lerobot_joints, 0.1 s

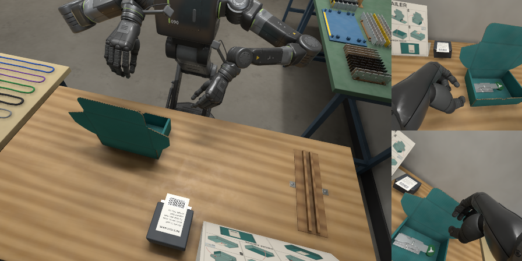R joints 92 21 -64 107 41 -102 68, 522 -35 326, 31 -1 -95, 95 0 31, 21, tips 15 29 124, 21 65 125, 4 65 125, -12 65 121, -27 68 109. L joints 61 68 -61 129 53 -49 94, 455 159 188, 15 -69 -71, -98 -21 0, 12, tips 15 -28 124, 15 -66 126, 6 -43 74, -10 -40 66, -21 -39 60. Torso joints 320. Base. Camera 974 277 762, -56 -11 -82, -26 96 5
{"right_j1.pos": 91.8, "right_j2.pos": 21.1, "right_j3.pos": -64.4, "right_j4.pos": 106.7, "right_j5.pos": 41.3, "right_j6.pos": -102.0, "right_j7.pos": 67.9, "right_grip.pos": 22, "right_thumb_x.pos": 15.1, "right_thumb_y.pos": 29.1, "right_thumb_z.pos": 124.3, "right_index_x.pos": 20.6, "right_index_y.pos": 65.0, "right_index_z.pos": 125.4, "right_middle_x.pos": 3.8, "right_middle_y.pos": 65.0, "right_middle_z.pos": 124.8, "right_ring_x.pos": -12.4, "right_ring_y.pos": 65.3, "right_ring_z.pos": 121.4, "right_little_x.pos": -27.3, "right_little_y.pos": 67.5, "right_little_z.pos": 109.2, "left_j1.pos": 61.4, "left_j2.pos": 68.3, "left_j3.pos": -60.7, "left_j4.pos": 128.8, "left_j5.pos": 53.3, "left_j6.pos": -48.9, "left_j7.pos": 94.5, "left_grip.pos": 12, "left_thumb_x.pos": 15.0, "left_thumb_y.pos": -27.8, "left_thumb_z.pos": 124.2, "left_index_x.pos": 15.2, "left_index_y.pos": -66.0, "left_index_z.pos": 125.6, "left_middle_x.pos": 6.0, "left_middle_y.pos": -43.1, "left_middle_z.pos": 74.3, "left_ring_x.pos": -10.0, "left_ring_y.pos": -40.4, "left_ring_z.pos": 66.2, "left_little_x.pos": -21.1, "left_little_y.pos": -38.7, "left_little_z.pos": 59.9, "t1.pos": 319.9, "forward.pos": 0.0, "left.pos": 0.0, "turn_left.pos": 0.0}

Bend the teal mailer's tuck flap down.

{"right_j1.pos": 91.9, "right_j2.pos": 20.8, "right_j3.pos": -64.5, "right_j4.pos": 105.5, "right_j5.pos": 41.3, "right_j6.pos": -101.4, "right_j7.pos": 67.3, "right_grip.pos": 22, "right_thumb_x.pos": 15.2, "right_thumb_y.pos": 29.3, "right_thumb_z.pos": 124.3, "right_index_x.pos": 20.6, "right_index_y.pos": 65.0, "right_index_z.pos": 125.4, "right_middle_x.pos": 3.8, "right_middle_y.pos": 65.0, "right_middle_z.pos": 124.8, "right_ring_x.pos": -12.4, "right_ring_y.pos": 65.4, "right_ring_z.pos": 121.4, "right_little_x.pos": -27.3, "right_little_y.pos": 67.6, "right_little_z.pos": 109.2, "left_j1.pos": 61.1, "left_j2.pos": 67.9, "left_j3.pos": -60.7, "left_j4.pos": 126.9, "left_j5.pos": 54.3, "left_j6.pos": -47.1, "left_j7.pos": 93.2, "left_grip.pos": 12, "left_thumb_x.pos": 14.8, "left_thumb_y.pos": -28.3, "left_thumb_z.pos": 124.7, "left_index_x.pos": 15.0, "left_index_y.pos": -65.7, "left_index_z.pos": 125.5, "left_middle_x.pos": 5.9, "left_middle_y.pos": -43.2, "left_middle_z.pos": 74.6, "left_ring_x.pos": -10.0, "left_ring_y.pos": -39.8, "left_ring_z.pos": 65.5, "left_little_x.pos": -20.8, "left_little_y.pos": -38.7, "left_little_z.pos": 59.8, "t1.pos": 319.9, "forward.pos": 0.0, "left.pos": 0.0, "turn_left.pos": 0.0}
